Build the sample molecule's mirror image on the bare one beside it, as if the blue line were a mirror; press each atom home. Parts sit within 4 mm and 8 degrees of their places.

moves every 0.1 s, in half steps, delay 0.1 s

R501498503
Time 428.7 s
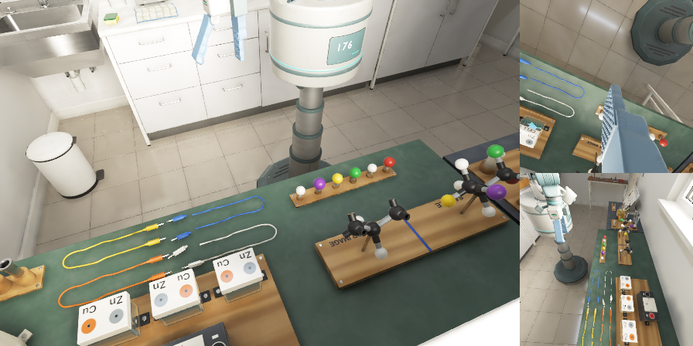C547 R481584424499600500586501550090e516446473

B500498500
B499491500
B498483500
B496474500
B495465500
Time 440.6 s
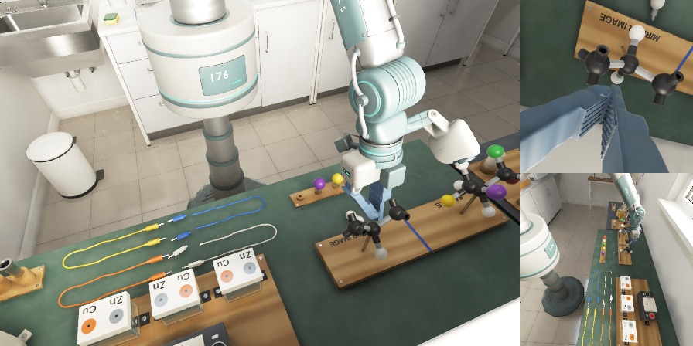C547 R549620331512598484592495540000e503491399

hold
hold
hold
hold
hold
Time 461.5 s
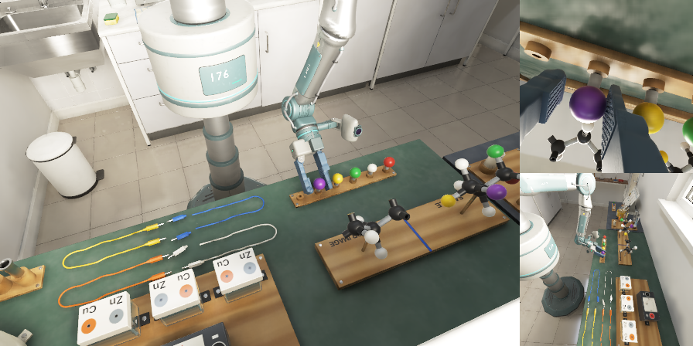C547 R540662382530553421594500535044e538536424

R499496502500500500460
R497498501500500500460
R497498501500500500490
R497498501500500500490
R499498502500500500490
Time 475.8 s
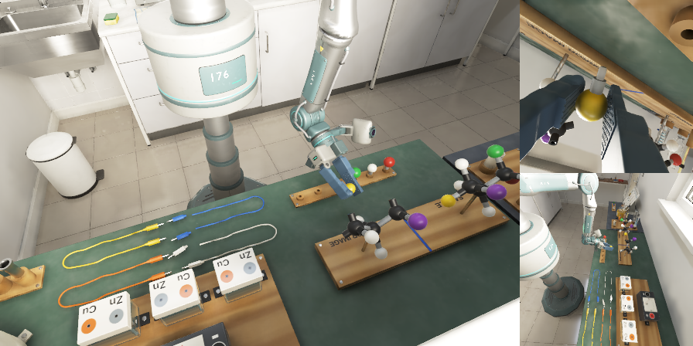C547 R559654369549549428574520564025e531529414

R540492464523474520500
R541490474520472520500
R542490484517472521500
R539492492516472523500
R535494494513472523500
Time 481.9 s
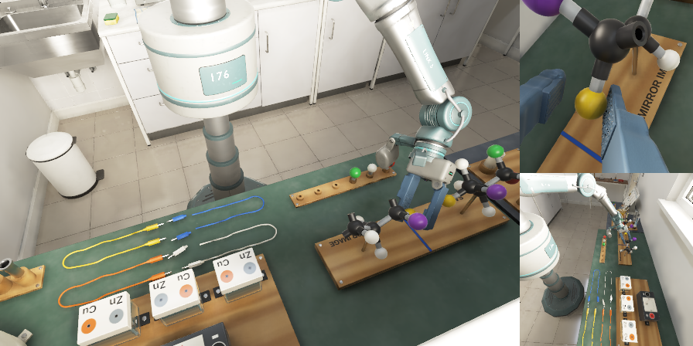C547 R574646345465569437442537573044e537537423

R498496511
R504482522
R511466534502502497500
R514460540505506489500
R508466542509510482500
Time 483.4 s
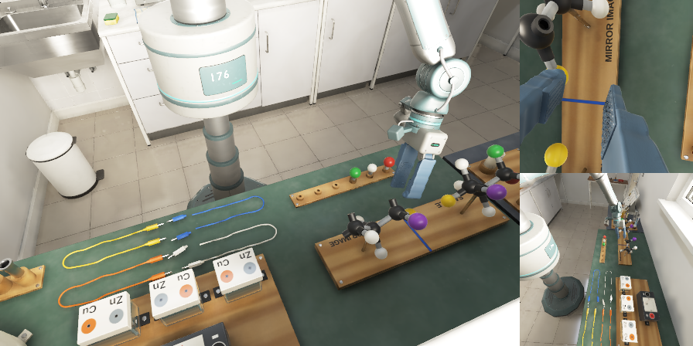C547 R576639365487594468497532595044e533507421

R494506527514526476500
R494506527514528476500
R493506529513528477500
R493508529511528476500
R493508529511530476500
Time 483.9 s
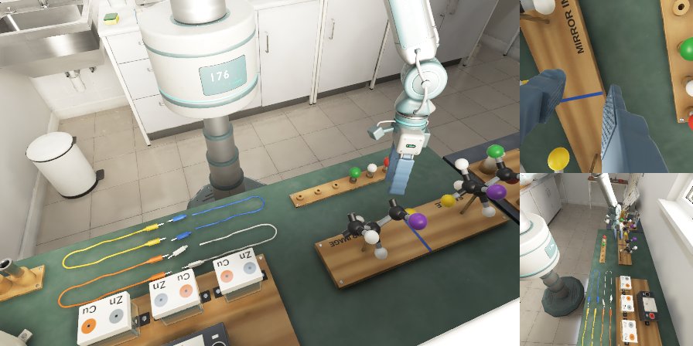C547 R575641372502598481527518595044e529501419

R493508529511530476500
R493508529508530477500
R492508531507532478500
R490508529504532479500
R490508529503532481500
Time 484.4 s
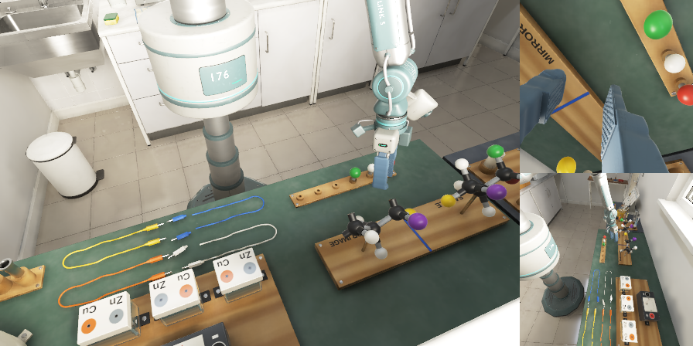C547 R574644380518597485555503583044e527498418

R486508532501532481500
R483508532498534482500
R481510533496536485500
R478510536493536488500
R473512540489534491500
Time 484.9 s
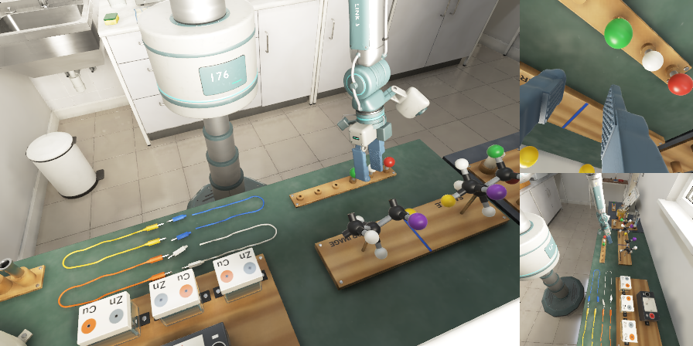C547 R570647388526593475579494561044e529497422

R471512543486534493500
R475514546482532498500
R482514546481530499500
R490520534484522502500
R497522519490514501500
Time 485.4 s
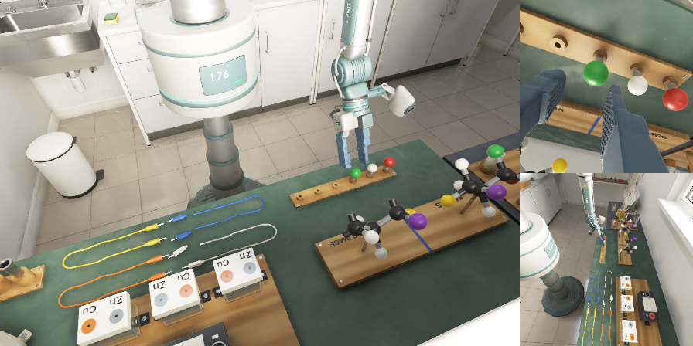C547 R565652399519588456592499538044e539502435

R499514504494508501500
hold
R499496502
hold
R497500501
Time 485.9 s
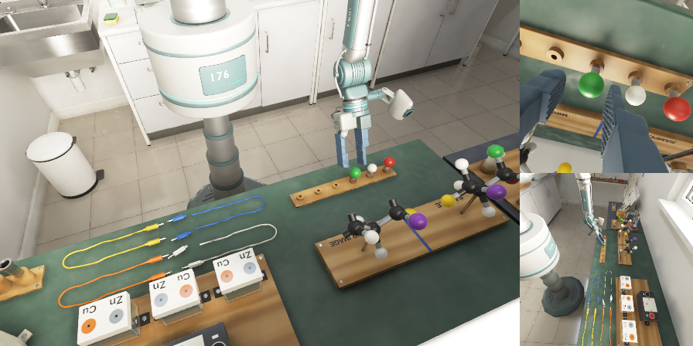C547 R565654400517587453594501535044e540505437

R499518490
R503536481
R505542477
R504536479
R499520487
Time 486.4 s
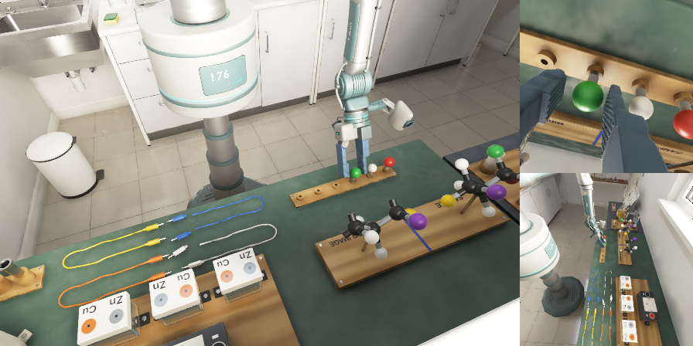C547 R567663395517587453594501535044e541513433

R495506497
R496496499
hold
hold
R497498501501500498460
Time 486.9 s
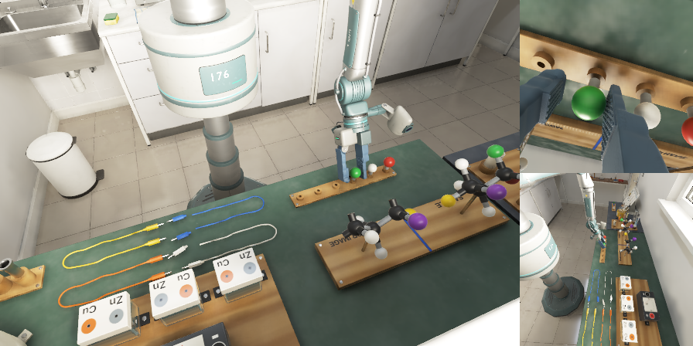C547 R566664394517587453594501535044e541514432

R497498501499500497460
R497498501498500499460
R496498502500500500472
hold
hold
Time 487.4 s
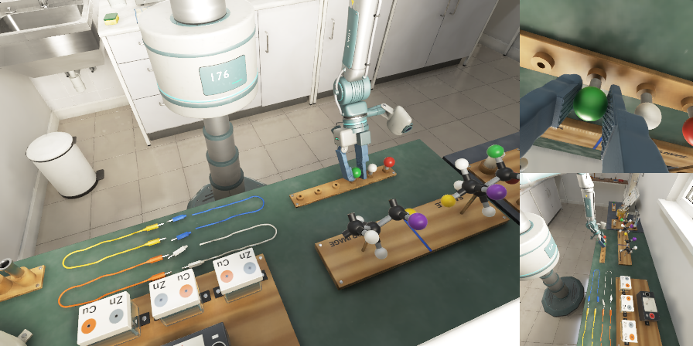C547 R566664394518587453594500535027e541514432

R499482502
R498468499498500499500
R495456482491500496500
R488452463482500495500
R480452443474500492500
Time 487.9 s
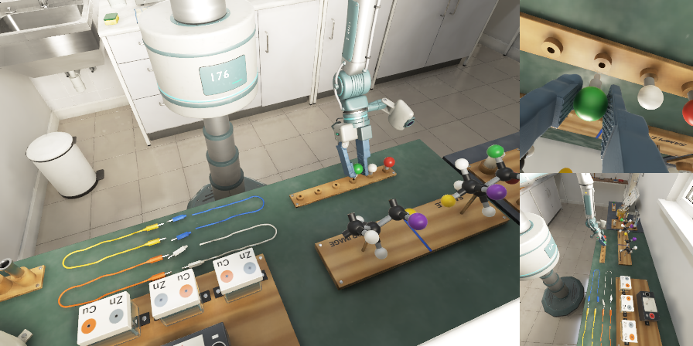C547 R565656391520583448594500535027e539509432

R476454431466500490500
R471454428463500487500
R469450427463500487500
R469446427464500486500
R467444427462500485500
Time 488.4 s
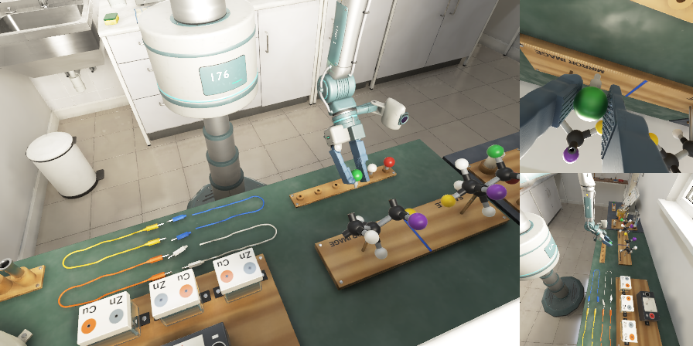C547 R559643372528561426593501536027e535510424

R463442430462500485500
R462442431462500485500
R461442436464500486500
R459444439464500486500
R461446443464502486500
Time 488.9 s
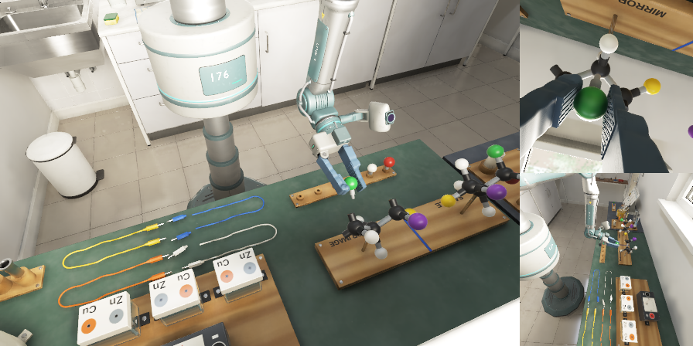C547 R549629354535530411593499536027e528515412

R463454447467502488500
R472468455472500491500
R483482465481500492500
R492490480491500496500
hold
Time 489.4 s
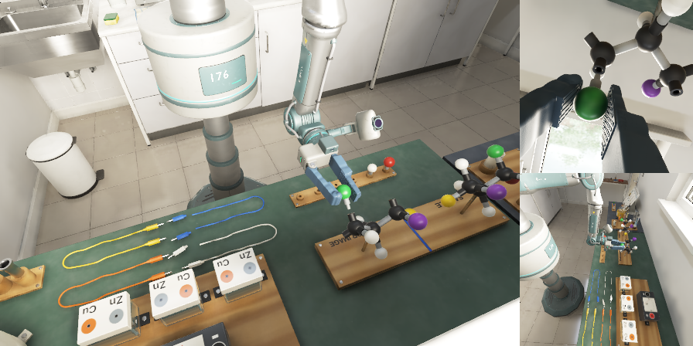C547 R544622343536509407593499536027e521522403

hold
hold
R500502500501500498500
R502506497501498498500
R503508492
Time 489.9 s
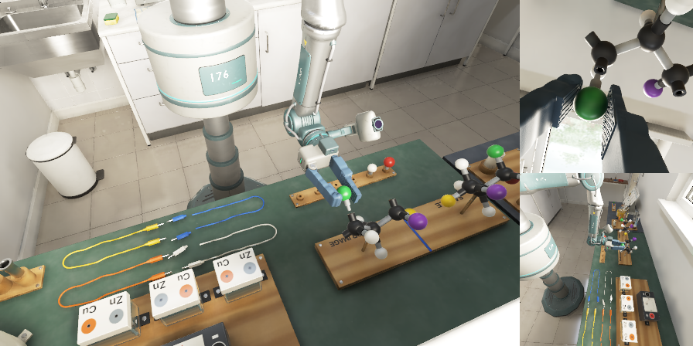C547 R544623343536509407593499536027e521523403

R502506489
R502506489
R503508488
R503510485
R503510485
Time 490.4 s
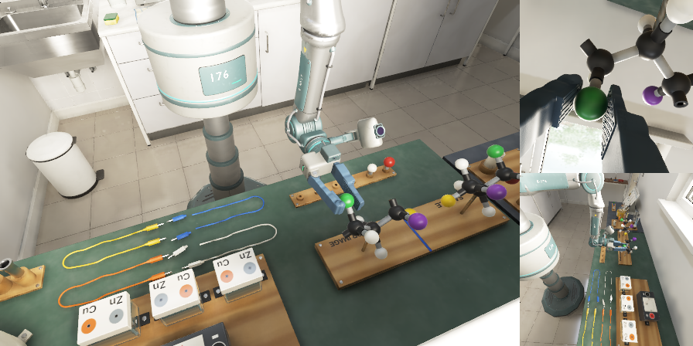C547 R545625340536508407593499536027e520525402

R505514482
R507516478
R507516478
hold
hold
R502508489
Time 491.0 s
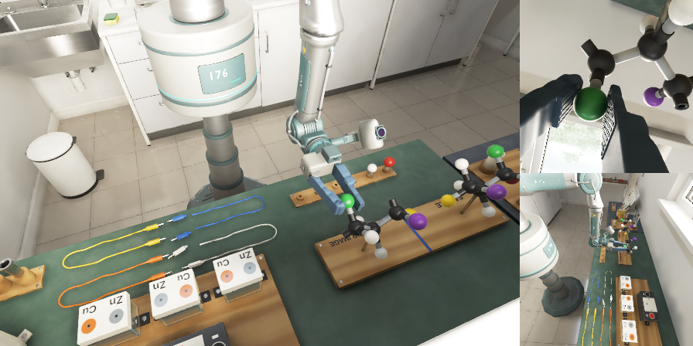C547 R545625340535508407593500535027e520526402

R498502499
R498498503
R496496507
hold
hold
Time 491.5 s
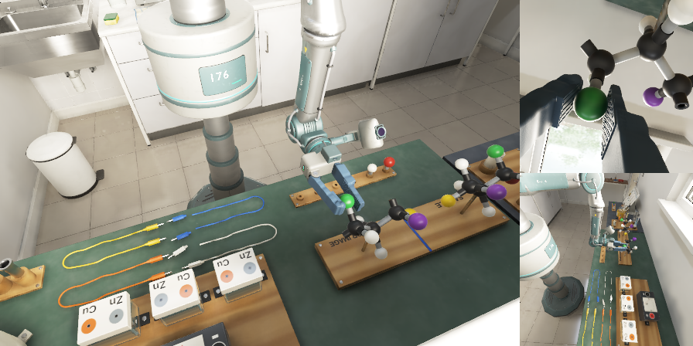C547 R545625340536509407593500536027e520525402

R496496507499498497517
hold
hold
hold
hold
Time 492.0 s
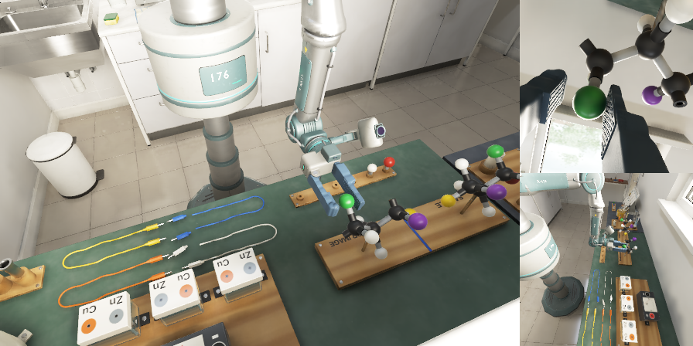C547 R545624341537508407593499537044e520525402

hold
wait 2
R501496503
R503496509
R497494527
R490496544503500502500
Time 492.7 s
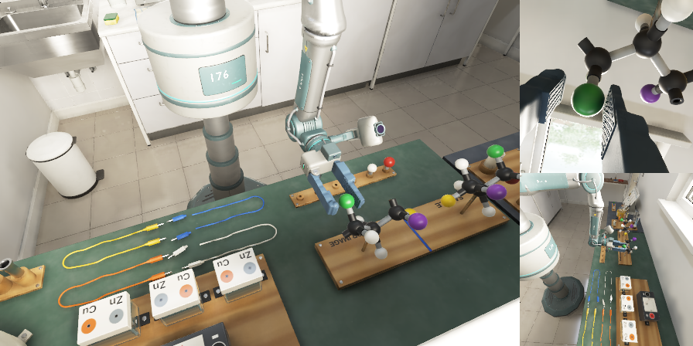C547 R545624343537509407593499537044e522524404

R500506555511502505500
R516516559522502507500
R533524563528502512500
R542530564532502514500
R548532568533500515500
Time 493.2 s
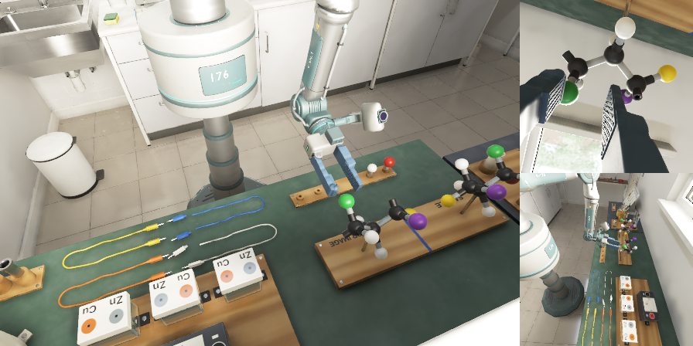C547 R551629358534529411594500535044e531516416

R550534574533500515500
R551536579535500516500
R553536583536500514500
R551536586536500514500
R547536589536500514500
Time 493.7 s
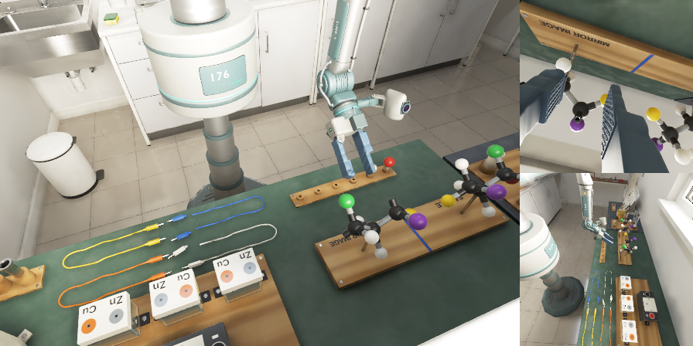C547 R565640380527560424594502535044e540507433

R545536588536500512500
R542534588536500512500
R534534583536500512500
R529534572535500509500
R521534548527500506500
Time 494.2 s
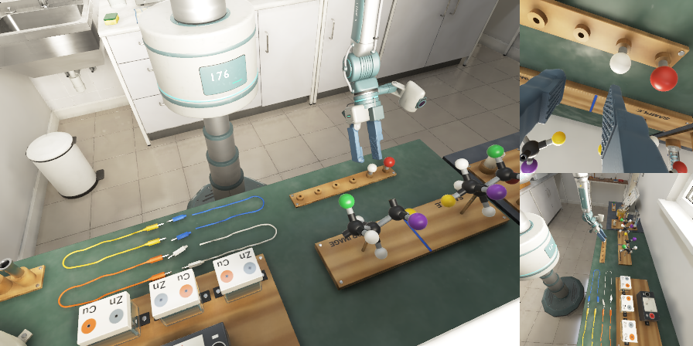C547 R576650402519582446594501535044e543505444

R512530525517500504500
R503518509509500501500
R499504502
hold
hold
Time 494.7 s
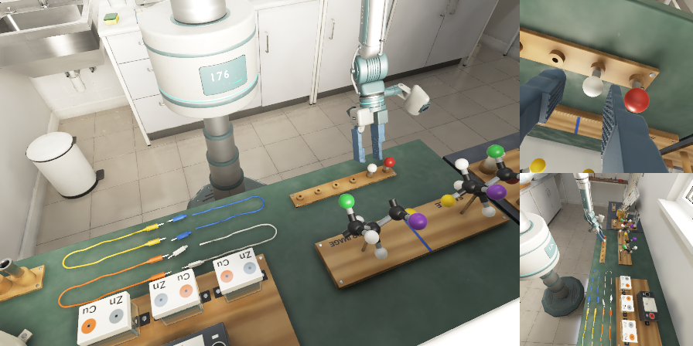C547 R578655405517587453594500535044e544507444

hold
hold
R496498499
hold
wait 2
R498510492
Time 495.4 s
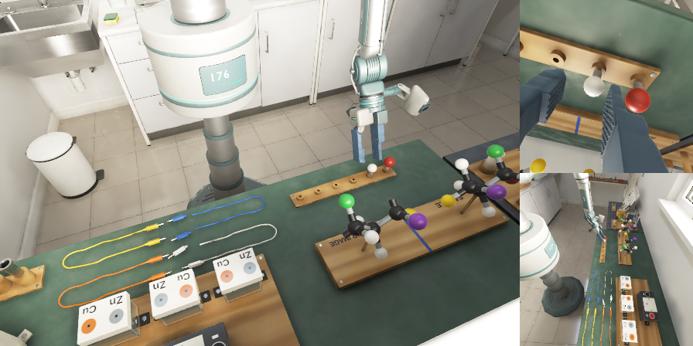C547 R578655405517587453594500535044e544507443

R501522484
R502532479
R505534482
R503530485
R501520488
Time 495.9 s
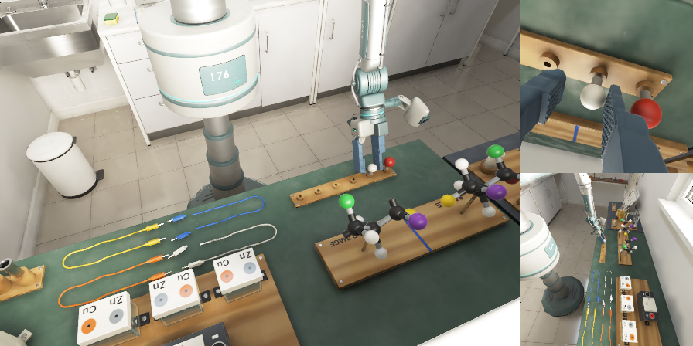C547 R579663400517587453594500535044e544516440

R497510493
R495500497
hold
hold
hold
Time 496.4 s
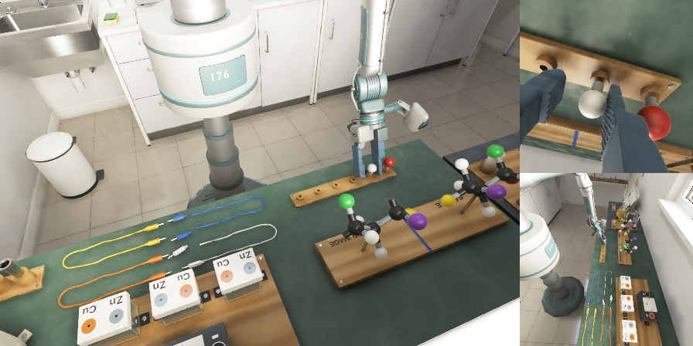C547 R579664399517587453594500535044e544517439

R497498501500498500460
R497498501500498500460
R497498501500500500460
R497496501500500500464
hold
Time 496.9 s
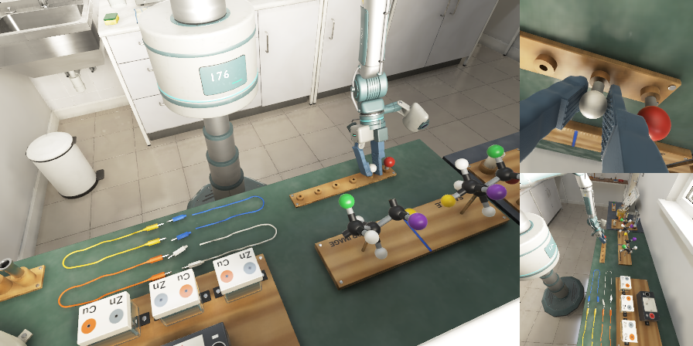C547 R579665399517587453594500535021e544517439

hold
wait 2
R497482501
R496468499498500499500
R493456486491502496500
R488452471481502497500
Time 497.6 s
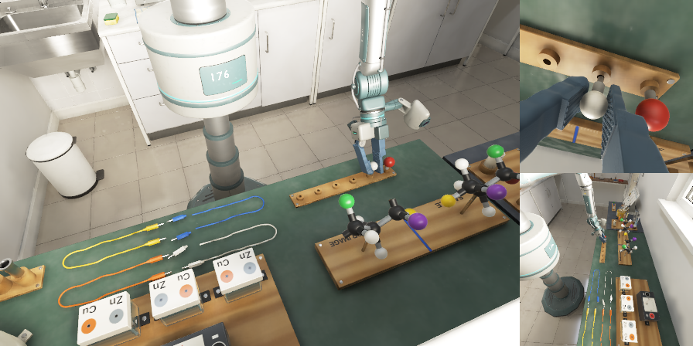C547 R579660398518586453593500535021e543513439

R487452455473502494500
R486454445467502492500
R486454438464500488500
R485452435463500487500
R484450434463500487500
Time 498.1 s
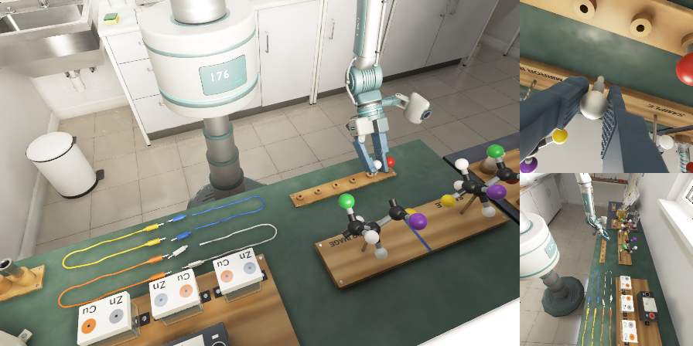C547 R576648385524569432594502535020e542511437

R482448433464500486500
R481446435462500485500
R479444433462500485500
R478442435464500486500
R476442438465498484500
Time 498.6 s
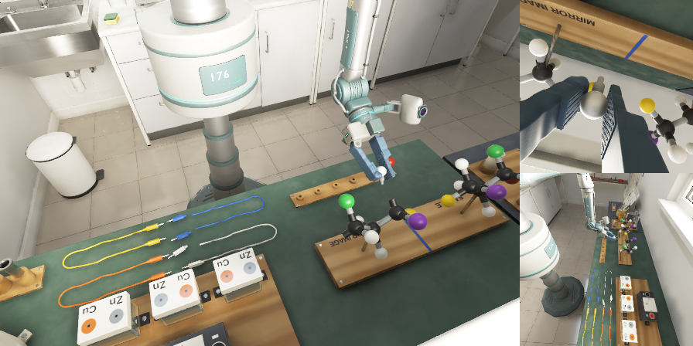C547 R572635367531540414594501534020e539516429

R475444443465498484500
R477448448466500487500
R482462455473500490500
R488478463483500493500
R494490479491500496500
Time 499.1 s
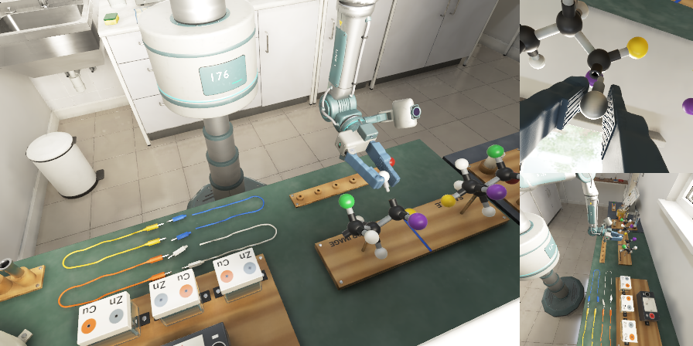C547 R567623353535512407594499535020e535522419

hold
hold
hold
hold
R498500496
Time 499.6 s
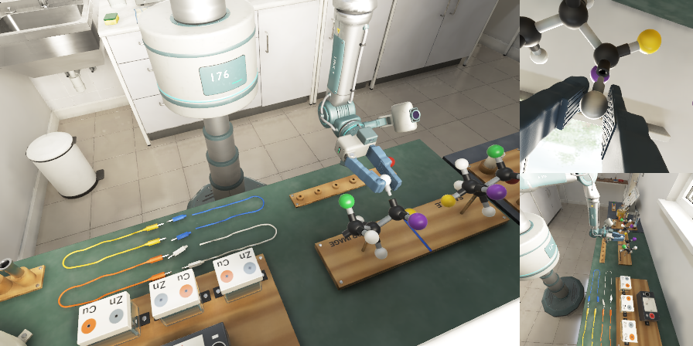C547 R567622351535509407594499535020e534523419

R500502493
R502504489502498501500
R502506489
R502508489
R502508487
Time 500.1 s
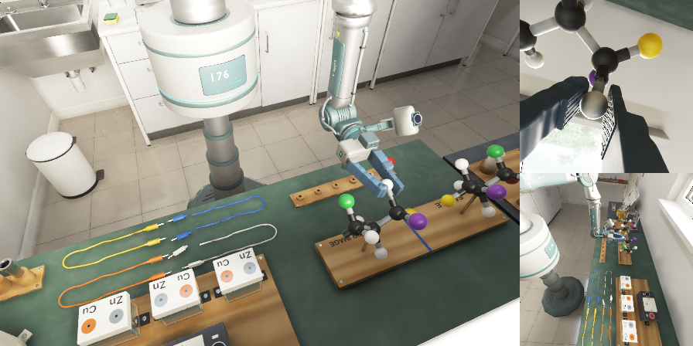C547 R568624348536510407593500536021e534525417

R502508487
R503508485
R505512482
R505516477
hold
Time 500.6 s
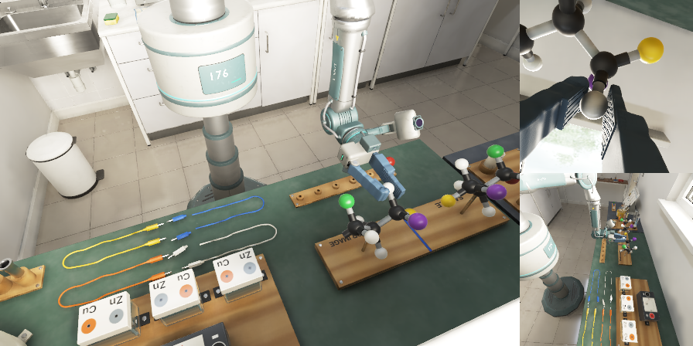C547 R568625347535509407594501535020e533527417

hold
hold
R502506489
R498500499
R496496502
R495494504
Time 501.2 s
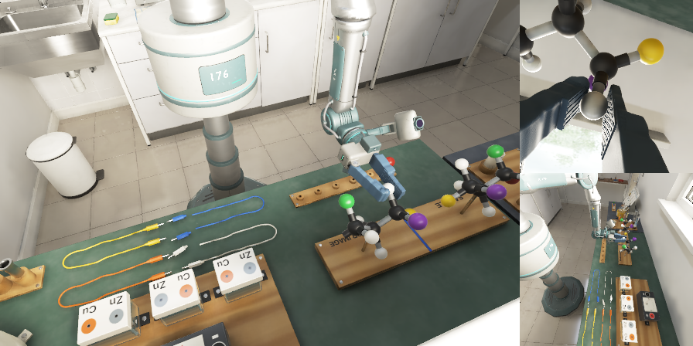C547 R568625347535510407594501535020e533526417

R495494504
hold
hold
R495494504501500498524
hold
hold
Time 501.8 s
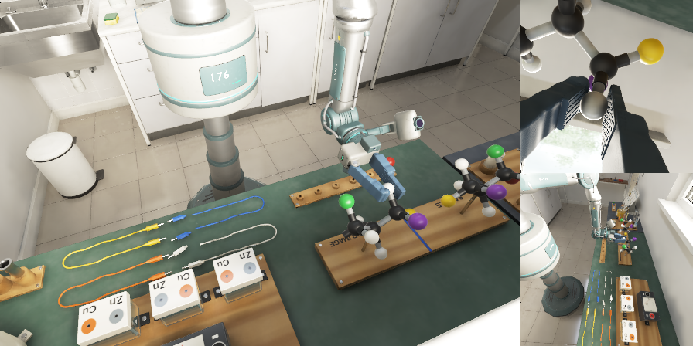C547 R568625347535510407594500535021e534525417

hold
hold
R494496501
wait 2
R498496503
R501496510
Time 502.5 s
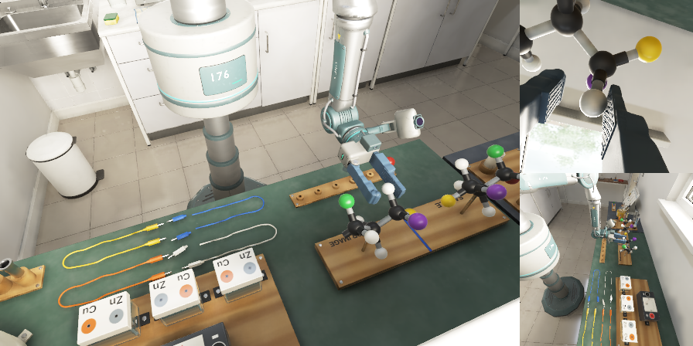C547 R569625348535510407593500536044e534525418

R496494528
R491496547502498501500
R497512565508498506500
R510528576518498509500
R527536585523496513500
